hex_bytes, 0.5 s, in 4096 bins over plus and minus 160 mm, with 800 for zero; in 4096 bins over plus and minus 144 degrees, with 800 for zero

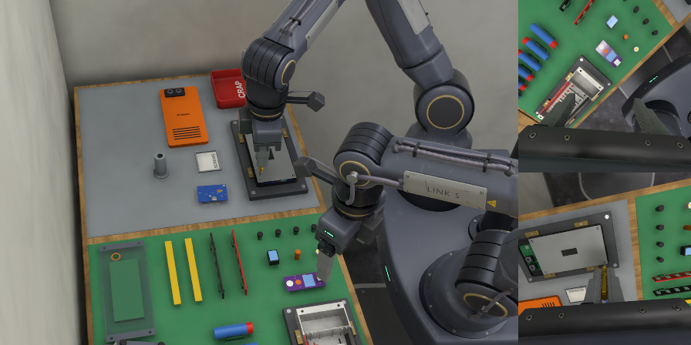R 48 979 917, 0 100 0, 11 0 -99, 7. L 169 913 656, 0 100 0, 65 0 76, 88. Base. Camera 1069, 3 74 67, 100 -4 0

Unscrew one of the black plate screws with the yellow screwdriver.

7F27FC7B7801802A11F59800800800800800800333800800800
